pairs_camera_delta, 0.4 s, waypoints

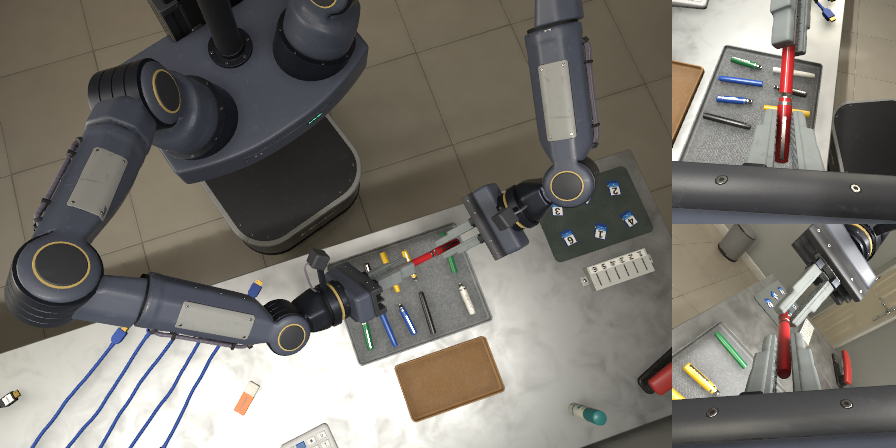R 113 72 826, 87 -37 34, 45 28 -85, 11. L 188 38 845, -66 45 60, -44 -88 18, 12. Base. Camera 1011, 0 -20 -98

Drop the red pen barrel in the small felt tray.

R: position x=+0 y=+1 z=+0 rotation rx=-45.0 ry=+19.5 rz=-17.4 grip=-11 | L: position x=+0 y=+0 z=+0 rotation rx=+0.0 ry=+0.0 rz=+0.3 grip=-12 | base forward=+0 left=+0 turn_left=+0.0
